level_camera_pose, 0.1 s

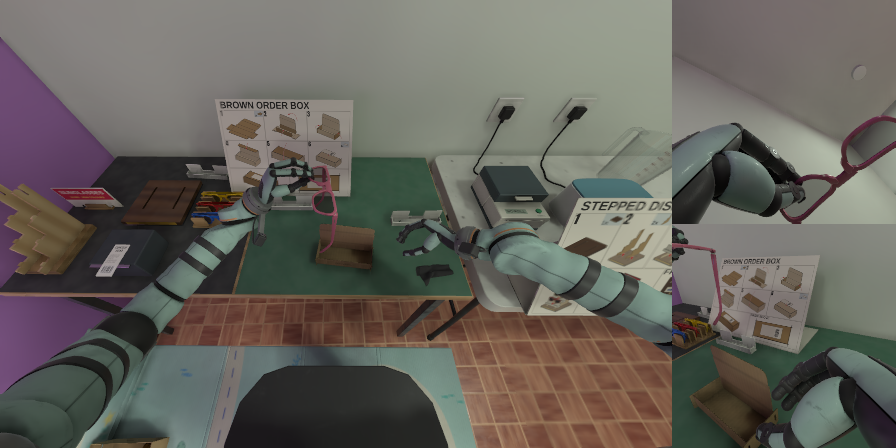R 157 461 275, -71 69 -11, -14 1 99, 23, tips 13 21 104, 18 57 105, 3 57 105. L -57 323 358, 98 -4 19, 6 99 -11, 0, tips 14 -34 104, 18 -44 106, 4 -45 105. Base. Head 0 45. Camera 1340, 0 81 59, 100 0 0
R539615319429569489486501599023t500500500i500500500m500500500 L486581339598496519506599489000t500500500i500500500m500500500 B500500500 E500500

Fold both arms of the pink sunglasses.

R532609317415551486484502599024t500500501 L486581339598496519506599489001t505473486i498519490m500509495
